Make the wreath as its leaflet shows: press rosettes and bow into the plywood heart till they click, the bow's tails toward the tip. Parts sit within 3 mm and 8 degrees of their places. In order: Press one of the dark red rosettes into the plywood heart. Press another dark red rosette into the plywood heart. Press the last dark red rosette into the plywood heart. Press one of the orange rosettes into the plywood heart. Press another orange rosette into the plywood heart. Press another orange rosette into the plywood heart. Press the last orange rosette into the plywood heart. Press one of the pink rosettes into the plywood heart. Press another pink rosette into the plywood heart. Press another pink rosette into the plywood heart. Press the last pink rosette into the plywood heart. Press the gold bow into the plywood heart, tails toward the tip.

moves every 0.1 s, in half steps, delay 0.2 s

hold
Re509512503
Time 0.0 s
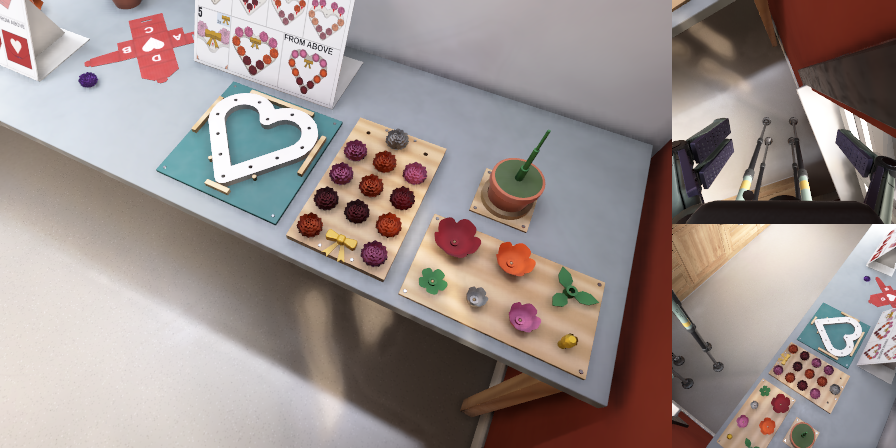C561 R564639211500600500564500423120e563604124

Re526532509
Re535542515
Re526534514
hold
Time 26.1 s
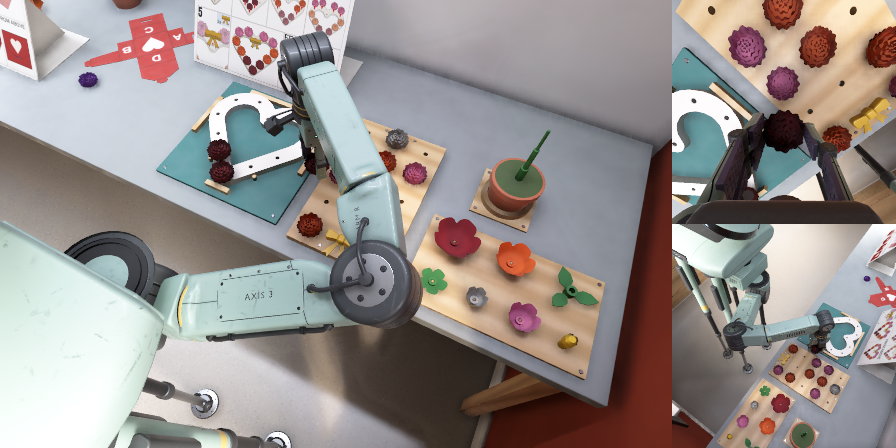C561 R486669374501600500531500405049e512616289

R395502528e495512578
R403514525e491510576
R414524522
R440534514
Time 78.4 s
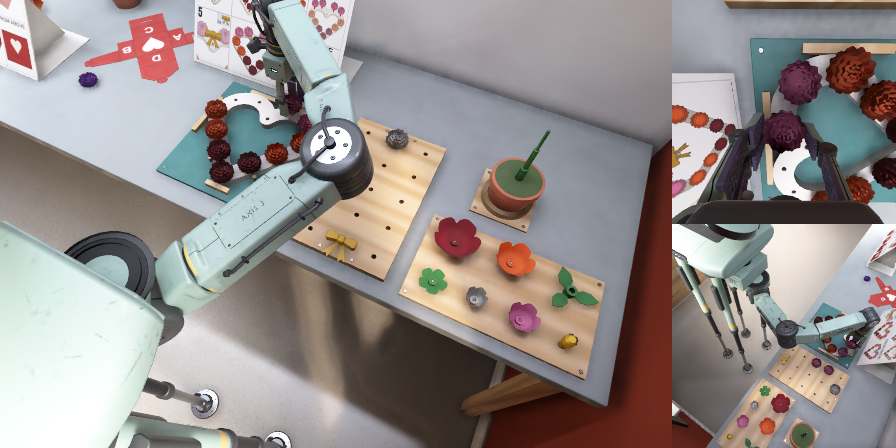C561 R472677423500600500455500411049e500622338

R498514501
R498520501
R498522501
R500522500
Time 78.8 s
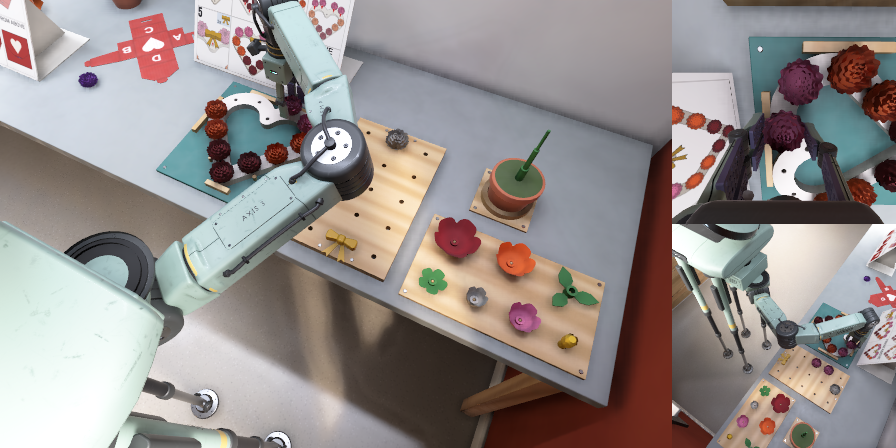C561 R472679423500600500455500411049e500623338

R500520500
R500518500
R500524500
hold
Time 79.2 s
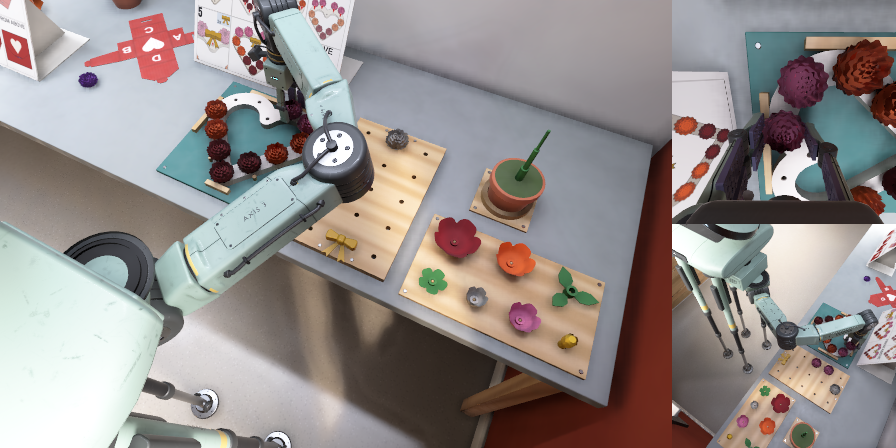C561 R472682423500600501455500411049e501625338

R500522500
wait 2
R500510500
R500500500
R500496500
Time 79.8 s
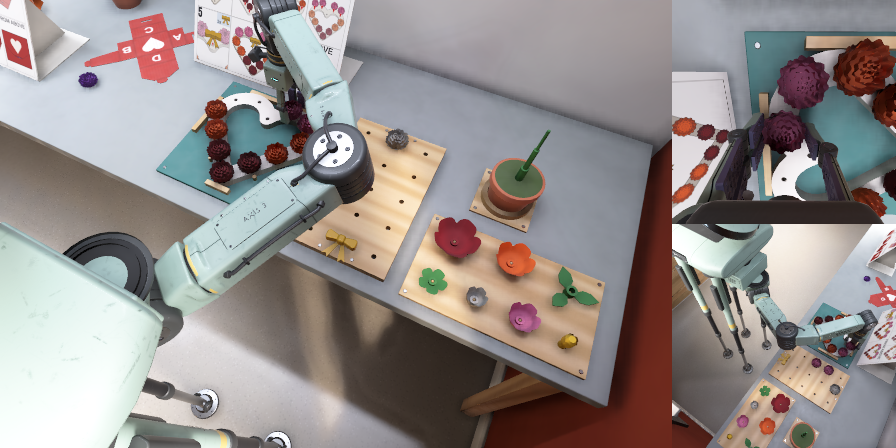C561 R472682423500600500455500411049e501625338

R500494500
hold
hold
R500496500
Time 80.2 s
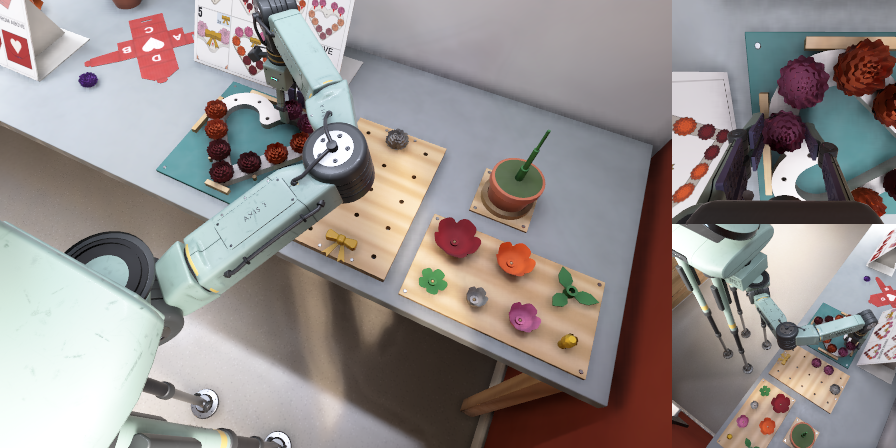C561 R472682423500600500455501411049e501625338

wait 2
R500502500
R500504500498500501511
R500504500
R500502500
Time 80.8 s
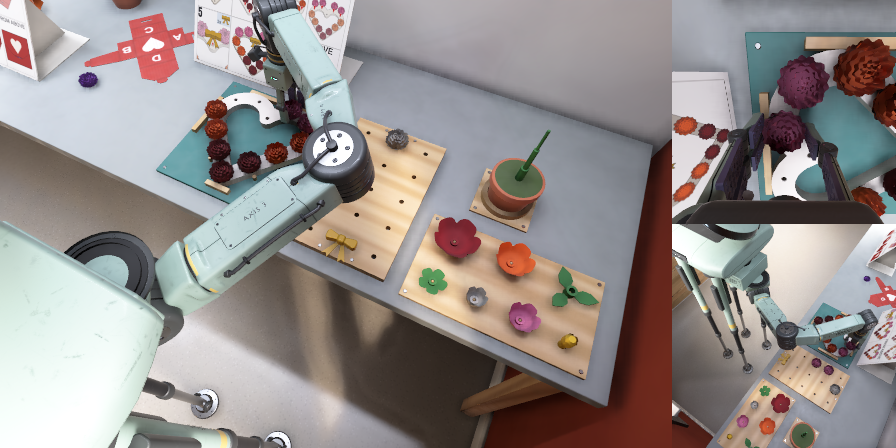C561 R472682423500600500455500411049e501625338

R500502500500500500500
R500498500
R500476500
R505454497
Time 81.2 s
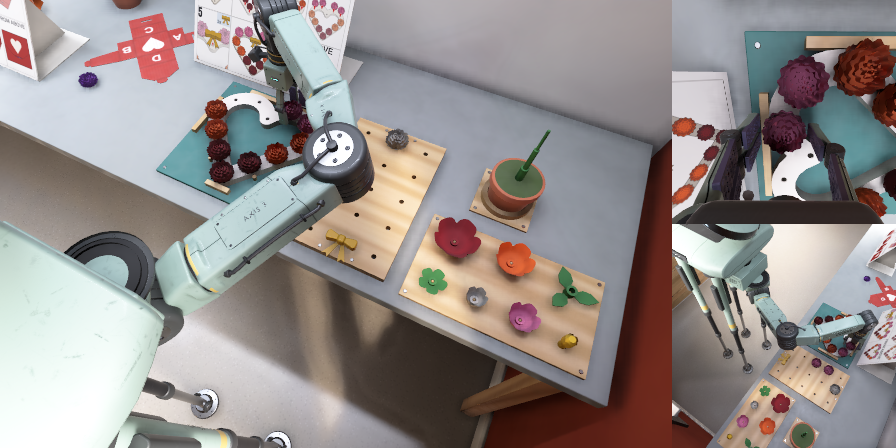C561 R472682423500600500455500411060e501625338

R524444479500492500500
R551446461500484500503
R574464445500474500500
R585486437498464501500
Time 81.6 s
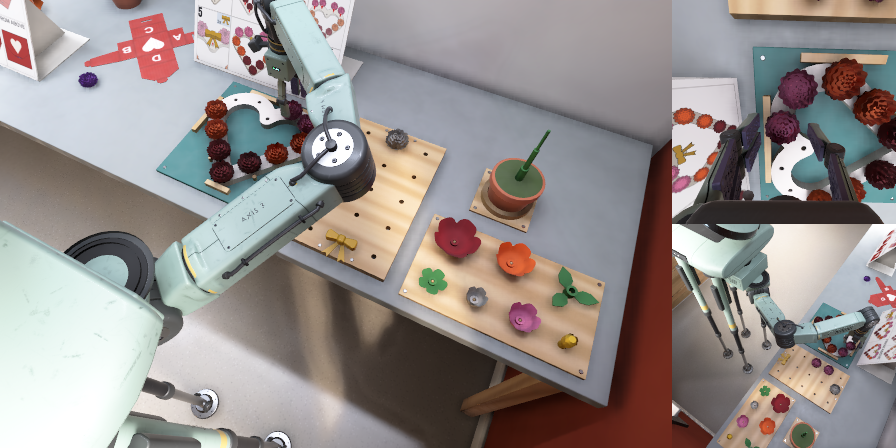C561 R477671419500600500460501408062e502620333

R589500432498458501500
R586502434500458500500
R584506435499458498500
R582510439499460498500
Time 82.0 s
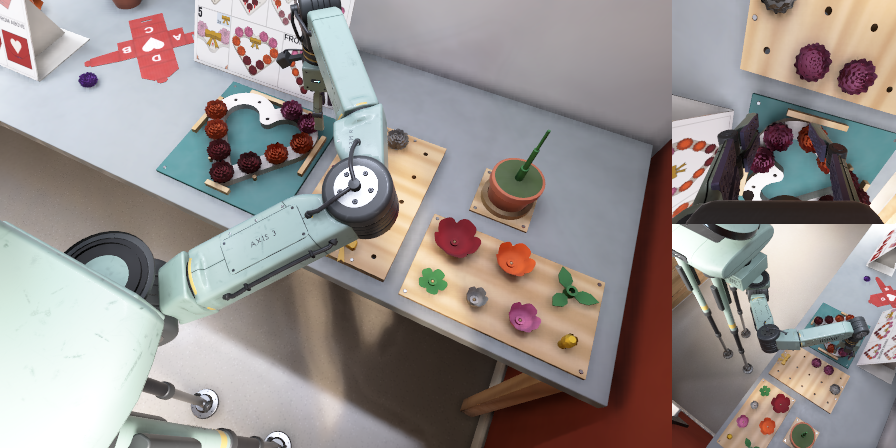C561 R496670405500600501489501401063e510622316

R562522456498470501500
R539528471498478501500
R515520490499488498500
hold
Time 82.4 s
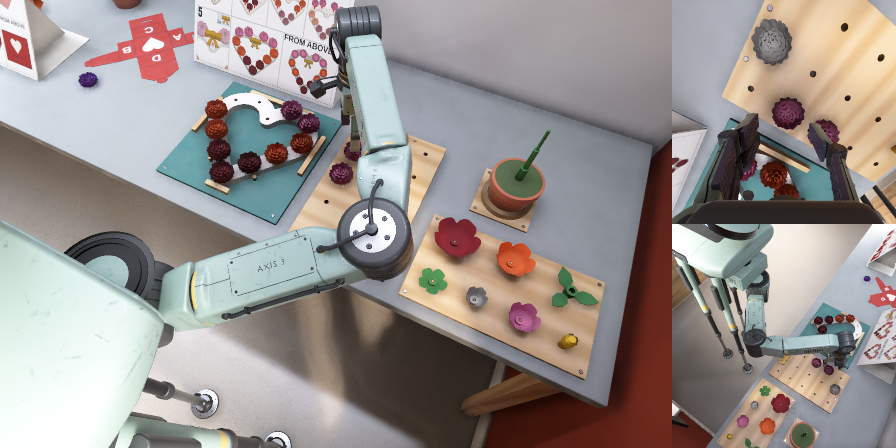C561 R509674395499600500513501401063e514626305

hold
hold
R500522500
R499544498
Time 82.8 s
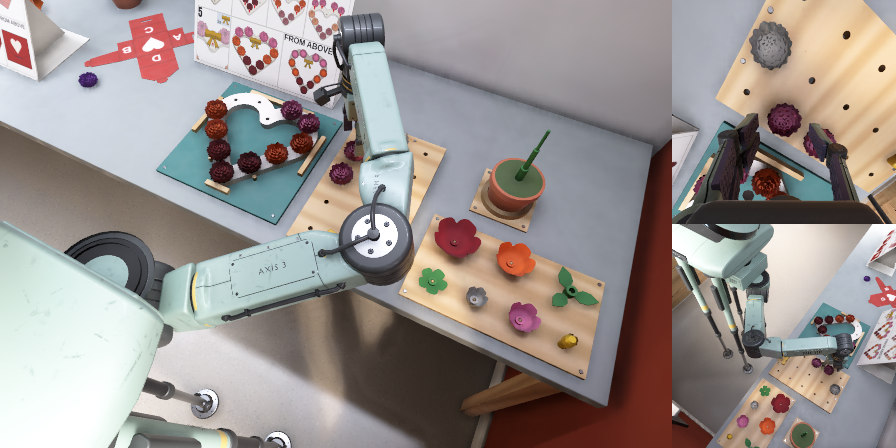C561 R510675394500600500514500401063e514627305

R499546498
R498532501500500500480
R500520500
hold
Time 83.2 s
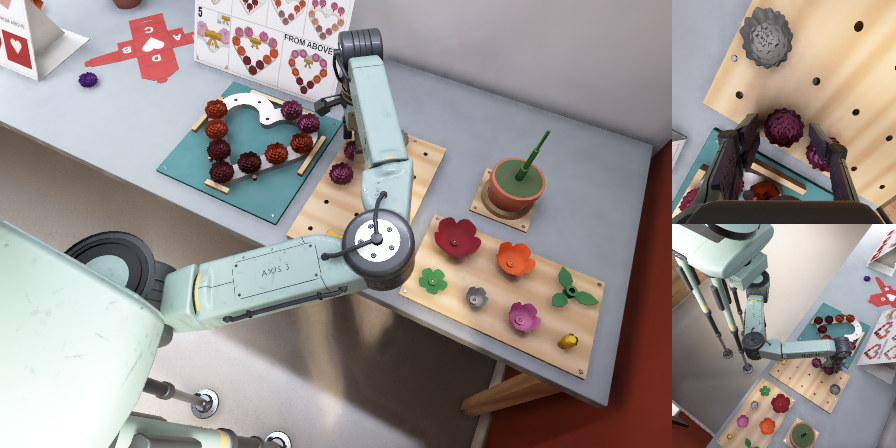C561 R509683394500600500514500401063e515631305

R500502500
hold
hold
hold
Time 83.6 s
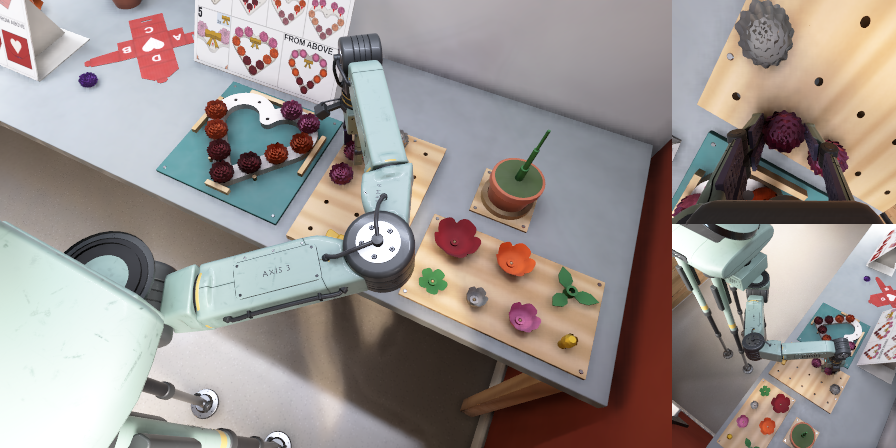C561 R509684394500600500514500401050e515631304

R500500500500500500493
R500500500500500500504
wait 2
R500478500
R498456501
R486434507
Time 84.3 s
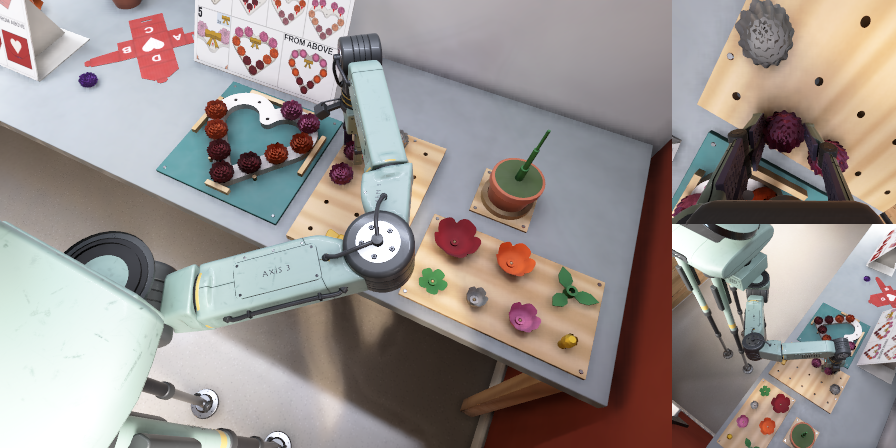C561 R509684394500600500514500401049e515630304

R468430517
R440448533
R419476545
R411494551
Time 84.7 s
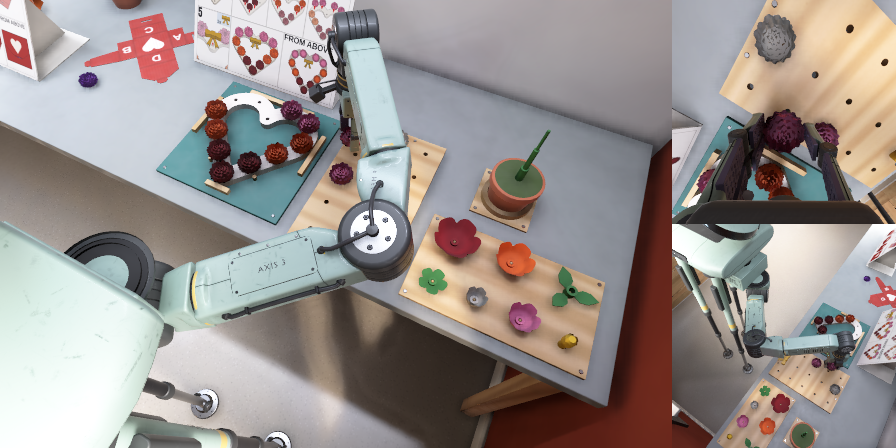C561 R505670397500600500514500401049e512623310

R408500553
R410500552
R408500550
R407500551
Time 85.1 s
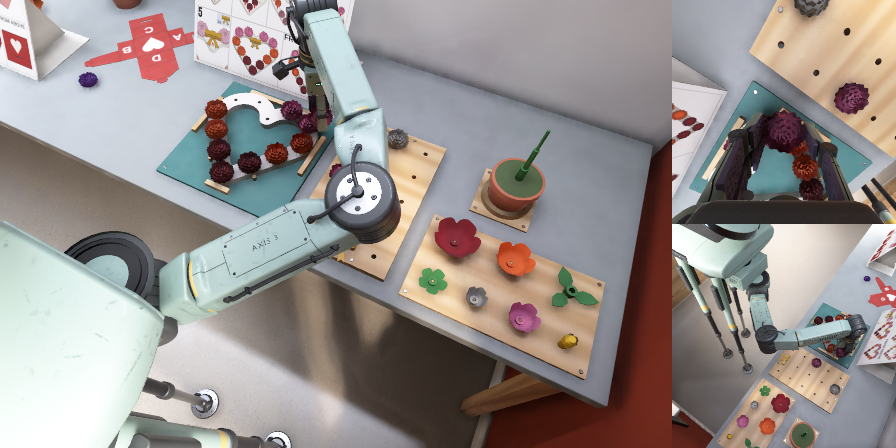C561 R485669408500600499514499401049e507621324

R405500553
R410500552
R410500549
R408502550
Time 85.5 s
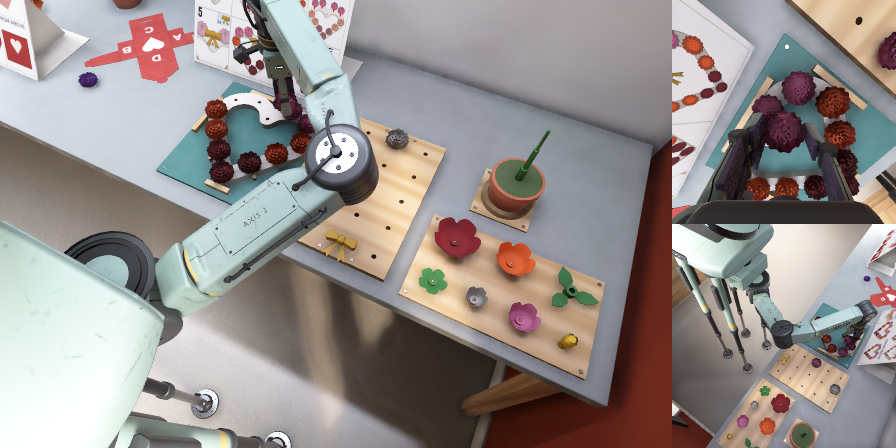C561 R465669419500600499514499401049e498620339

R410504552
R414512549
R423524543
R449534528
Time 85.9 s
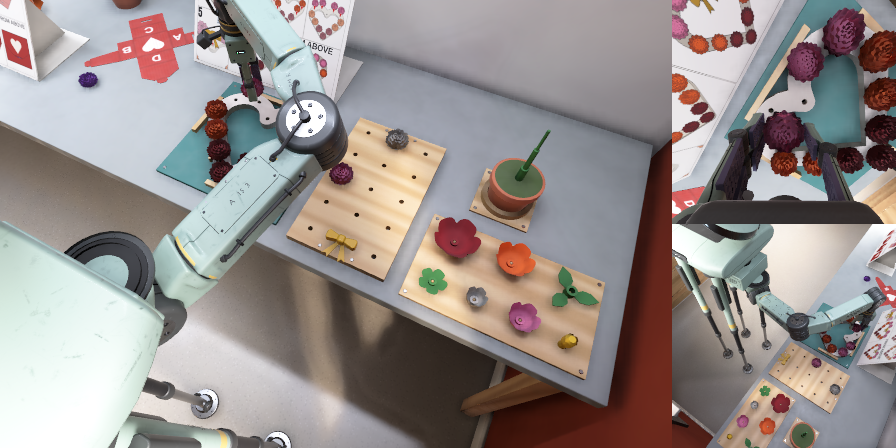C561 R445669431500600499514499401049e486620354

R477536513
R495524503
hold
hold
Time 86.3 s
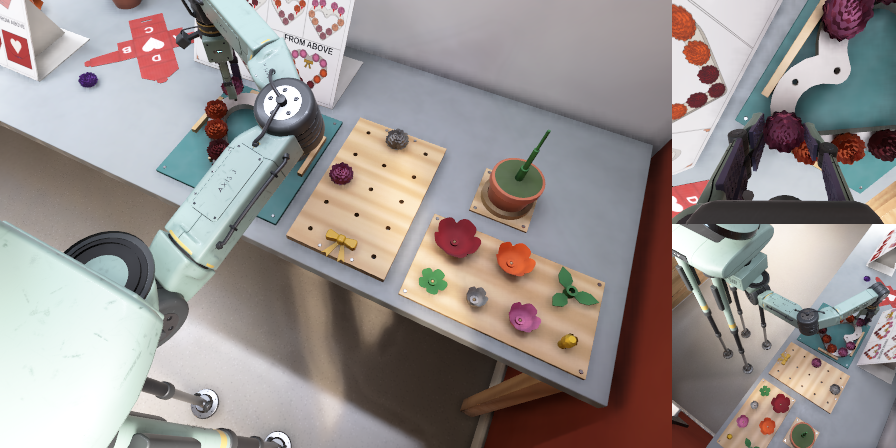C561 R436676436500600500514500401049e482624359

R500500500
hold
R500508500
R501516502
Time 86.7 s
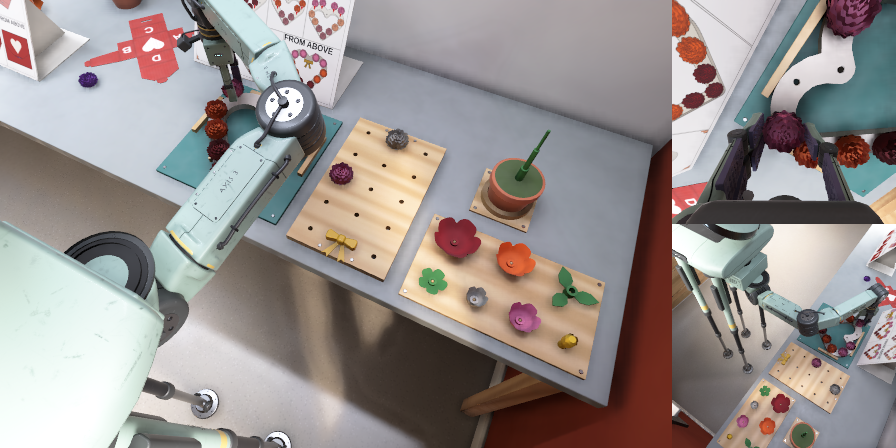C561 R436677436500600500514500401050e482624359

R501520502
R500520500
R500522500
R501526502
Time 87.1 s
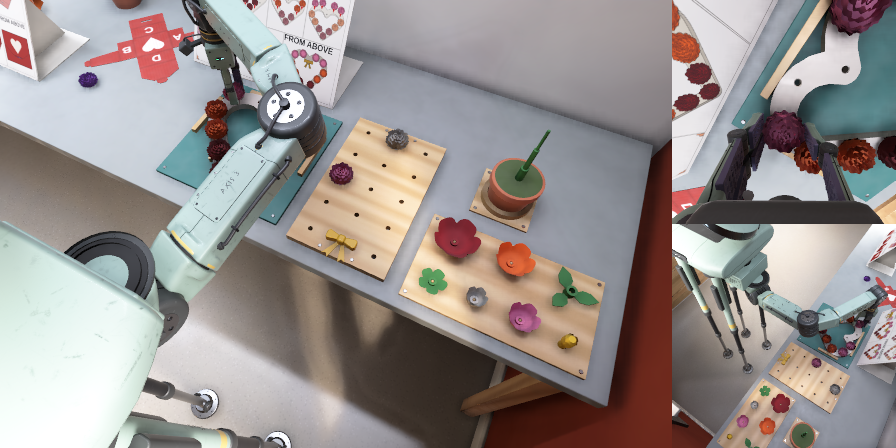C561 R436680436500600500514500401050e482625359

R501520502
R501524502
R501526502
hold
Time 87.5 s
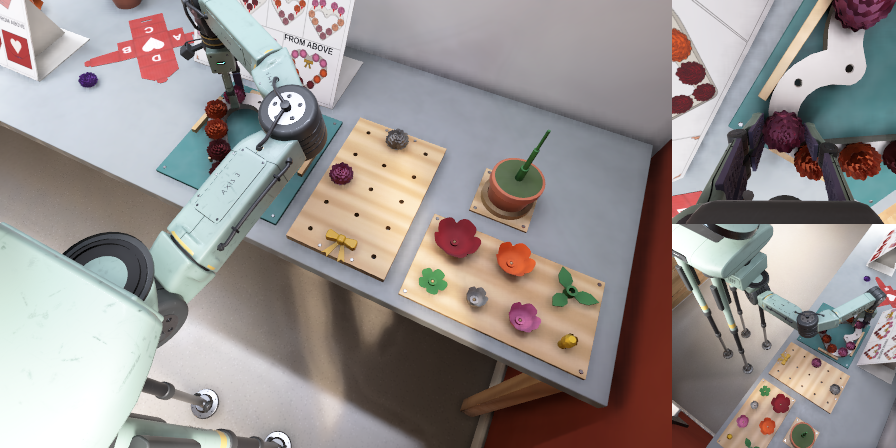C561 R436682436500600500514500401050e483626359

hold
R501520502
R501518502
R501510502
